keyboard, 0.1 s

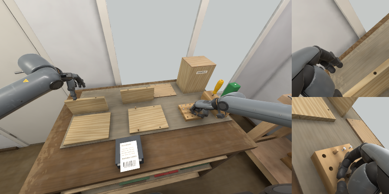R 315 536 412, 0 100 0, -67 0 74, 0, tips 17 36 106, 25 54 108, 6 44 72, -13 40 63. L -365 368 445, 0 100 0, 8 0 -100, 85, tips 17 4 124, 28 -97 125, 6 -98 124, -17 -97 121. Base. Head -8 43. Camera 575, 0 68 73, 100 0 0

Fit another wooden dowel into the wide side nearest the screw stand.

R> r2 thumb 0 -3 1 index 0 3 2 L> x1
